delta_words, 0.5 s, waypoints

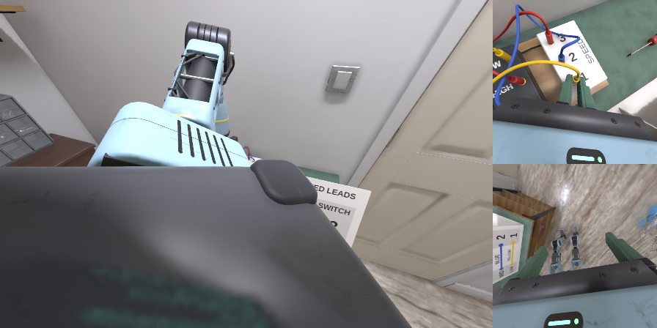R 372 249 -159, 0 100 0, 31 0 -95, 110. L -24 525 556, 53 78 33, 53 0 -85, 11. Base. Head 72 42. Camera 611, 0 67 74, 100 0 0

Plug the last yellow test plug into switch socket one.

R away 1 tipaway 0 L down 9 tipaway 0 close 10 B500500500
